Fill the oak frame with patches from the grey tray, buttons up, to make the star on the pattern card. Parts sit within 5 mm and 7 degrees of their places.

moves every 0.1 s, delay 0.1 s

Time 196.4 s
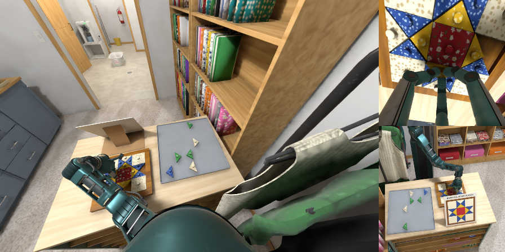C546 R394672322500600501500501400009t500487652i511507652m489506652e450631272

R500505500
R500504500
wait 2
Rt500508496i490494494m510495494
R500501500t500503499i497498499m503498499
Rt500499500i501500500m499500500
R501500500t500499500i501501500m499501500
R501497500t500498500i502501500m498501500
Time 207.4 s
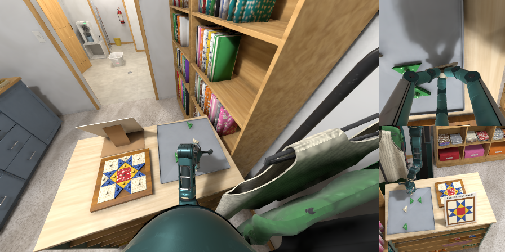C546 R503671338500600500456500410009t500488651i512507651m489506651e498649267

R455489497
R446495497
R442499496499501500500
R440499496
R440500495
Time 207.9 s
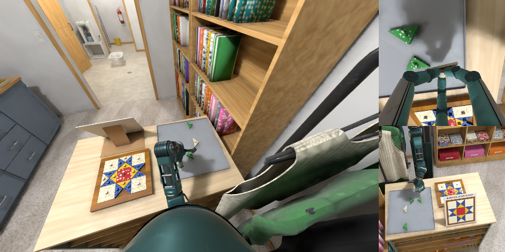C546 R479665336501600500455500411009t500487651i512507651m489507651e489647271

R441500495
R441501496500501501500
R442502496
R447504496
R454504496
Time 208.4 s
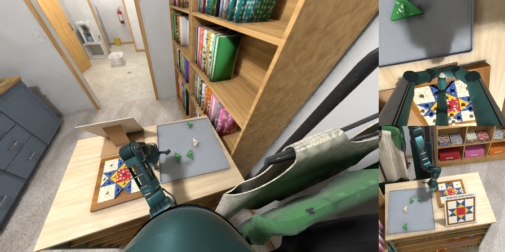C546 R448666334500600500454500411009t500487651i512507651m489507651e474643274

R468504498500501501500t500508497i490494495m509494495
R481503499t500506497i491495495m508495495
R492501499m508495496
R498500500
hold
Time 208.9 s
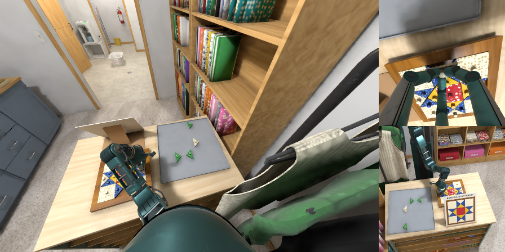C546 R432668333500600500453500412009t500487652i512507651m489506651e466639276

hold
R500506500
R500511500
R501511500
R500508501
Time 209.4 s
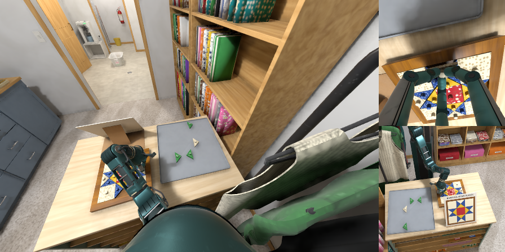C546 R432670333500600500453500412010t500487651i512507651m489507651e467639275

R500507500
R500507500
R500506500
R500504500
hold
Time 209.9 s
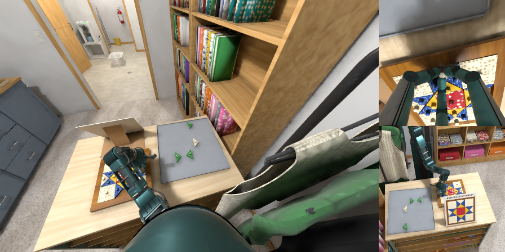C546 R432674333500600500453500412010t500487651i512507651m489507651e467640274

hold
Rt500505498i494496497m506496497
R501501500t500502499i498498499m502499499
Rt500499500i501500500m499500500
R500500500t500498500i501501500m499501500
R500497500t500498500i502501500m498501500
R501492501t500498500i502501500m498501500
R503487502500501500500t500497500i503502500m497501500
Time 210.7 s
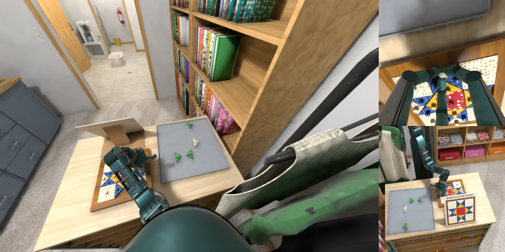C546 R432674333500600500453500412014t500485652i514508652m487508652e467640274

R507484505500502500500t500496500i502501500m497502500
R517483511500504500500i502501500
R528485519500507500500t500498501i501501501m498501501
R541491527500510500500t500498501
R550496532500512500500
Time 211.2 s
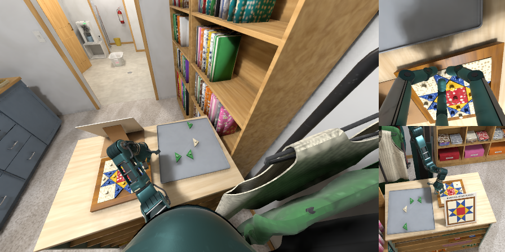C546 R439666338500600500447500415021t500481652i517510652m484509652e469639279

R553499534500513499500
R554500535500513499500
R554500536500513500500
R554500535501513500500
R554500535501513499500
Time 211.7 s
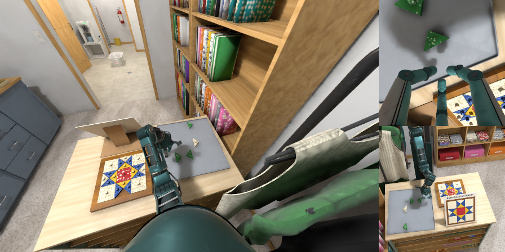C546 R467665356499600499429499430023t500480653i517510653m483510653e479636289

R554500535501513499500
R554503535500513499500
R553508535500513500500
R548512532501512500500
R541514527501510499500
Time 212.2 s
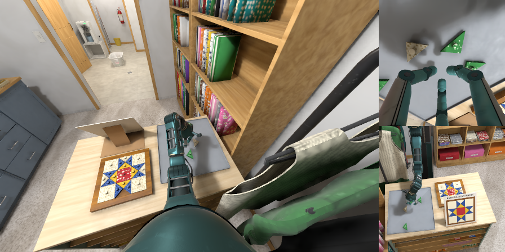C546 R496667375500600499414499449023t500480653i517510653m483510653e490627303

R529513518501507499500
R517510511501504499500
R507505505501502500500
R501501502
hold
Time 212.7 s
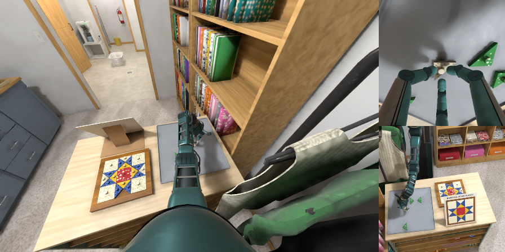C546 R510673384500600499409499459023t500480653i517510653m483510653e496619311

hold
R500507500t500503500i497498500m503498500
R500513501t500505500i495497500m505497500
R500511501t500505500
Rt500505500i495497500m505497500
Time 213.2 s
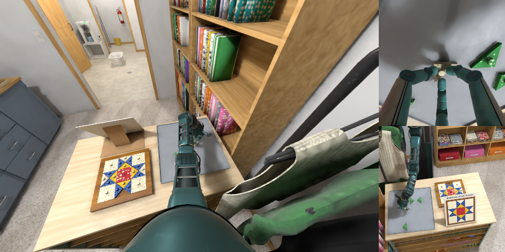C546 R510676384500600500409500459018t500482653i515509653m485509653e497619311

Rt500501499i498499499m502499499
Rt500504497i493496496m506496496
R500497500t500509495i488493492m512493492
R499491499t500511494i486492491m514492491
R497484498500499500500t500510495
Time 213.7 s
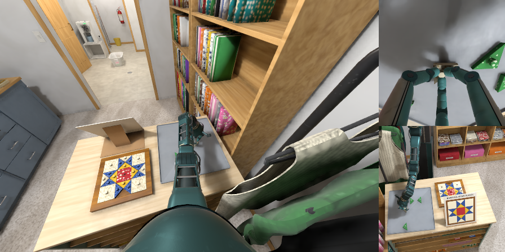C546 R510676384500600500409500459010t500486651i512507652m489506652e497619311

R494480494500497500500m513493493
R485479487500492500500
R475483479500488500500
R465489470500483500500
R458495464499479500500
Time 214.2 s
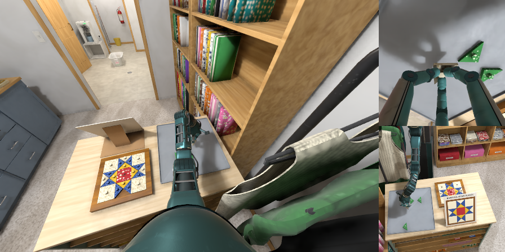C546 R504667379500600500413500450009t500487651i511506651m489506651e494625306

R455499460499477500500
R454500459499476500500
R454501460500476500500
R453501460499476500500
R453501460499477500500
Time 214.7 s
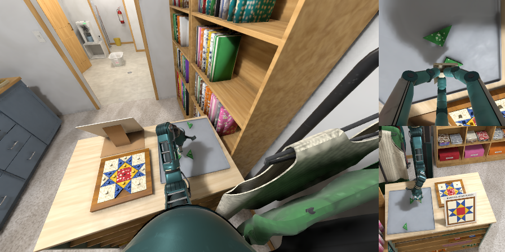C546 R480665358500600501441501419009t500487651i511506651m489506651e486639288

R454500460499477501500
R454501460499476501500
R454501461499476500500
R454500461499477500500
R454500460499477501500
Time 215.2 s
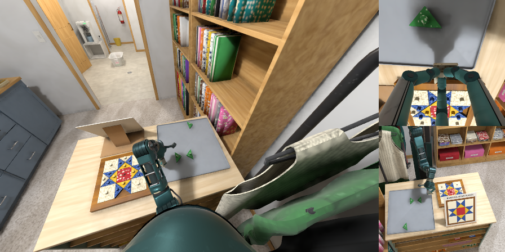C546 R456665337501600500481501402009t500487651i511506651m489506651e480645273

R454500460499477501500
R454500460500477501500
R454501460500477501500
R454503461499477501500
R458504465499479500500
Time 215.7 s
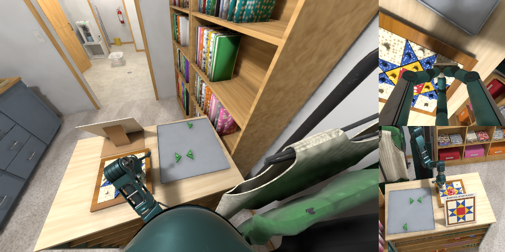C546 R431665315500600501524501403009t500487651i511506651m489506651e475647263

R465505470499482500500
R475504479499487501500
R485503487499492501500
R493501494
hold
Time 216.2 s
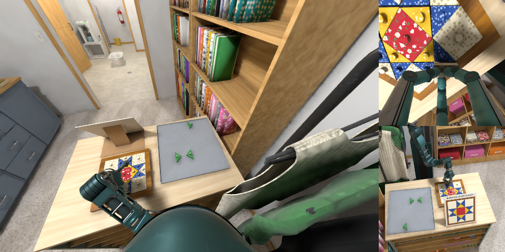C546 R415668301501600500551500414009t500487651i511506651m489506651e471646259

hold
hold
R500506500
R501512499
R501512499
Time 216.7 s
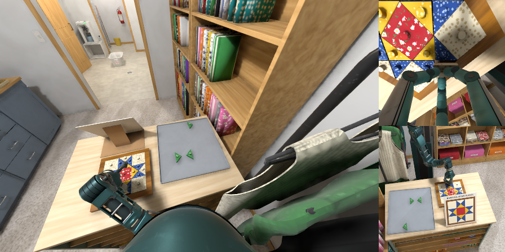C546 R414669300500600500551499414009t500487651i511506651m489506651e471646259

R500509500
R500507500t500509496i488492493m512492492
R500507500
R500505500
R500503500
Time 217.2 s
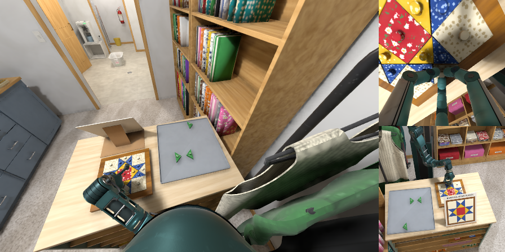C546 R414674300500600499551499414009t500486651i511506651m489506651e474647257

Ri488492493m512492493
R500501500t500508496i490493494m510493494
Rt500506498i492494496m508494496
Ri492494495m508494495
Rt500505498i493495496m507495496
Rt500502499i498498499m502498499
Rt500499500i501500500m500500499
Rt500498500m499501500
R500500500t500498500i502501500m499501500
R500495500t500497500i502501500m498501500
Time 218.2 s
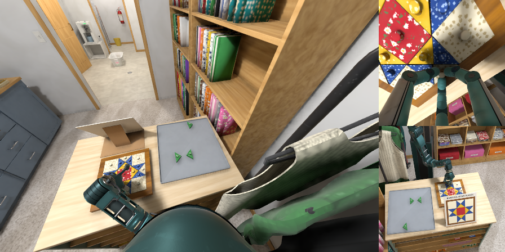C546 R414674300500600500551500414012t500485652i512507652m488507652e474648257

R501488501t500496500i504502500m496502500
R503479502i504502500m496502500
R507473505500502500500t500497500m496502500
R515473512500506500500i502501501
R525477519500509499500t500498501i502501501m498501501
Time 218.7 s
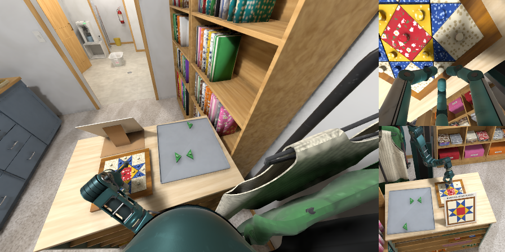C546 R415666301500600500550500414021t500481652i517510652m484509652e471646259

R537485527500513499500
R545493533500516500500
R549498536500517500500
R549500536500517499500
R549500536500517499500
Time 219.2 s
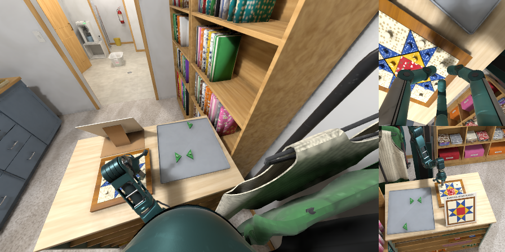C546 R435659316499600500528500404025t500479653i518510653m482511653e475646266

R549500536500517499500
R549500537501518499500
R548500536501517499500
R544500532501515500500
R538500528500513500500
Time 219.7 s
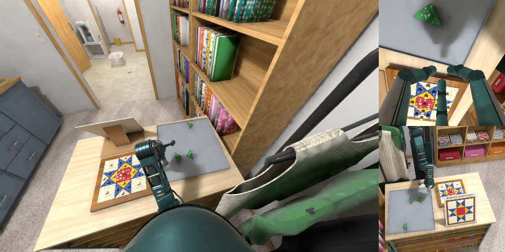C546 R462659335500600500496500400026t500479653i518511653m482511653e483645274

R526500520500510499500
R515500512501506499500
R507500505
hold
hold
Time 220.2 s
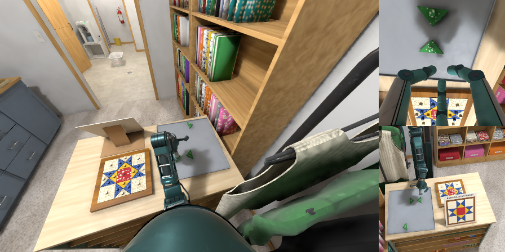C546 R474659345500600500480500402026t500479653i518511653m482511653e487644279

hold
hold
hold
hold
hold
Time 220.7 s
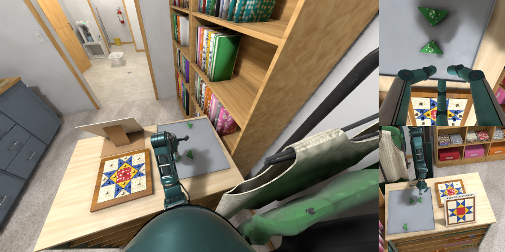C546 R474659345500600500481500402026t500479653i518511653m482511653e487644279

hold
hold
hold
hold
hold
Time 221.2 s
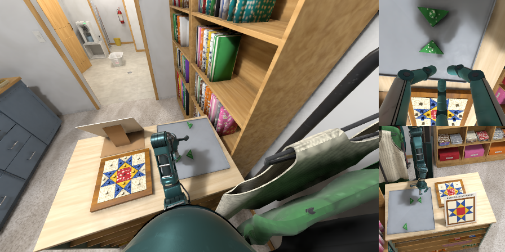C546 R474659345500600500481500402026t500479653i518511653m482511653e487644279

done
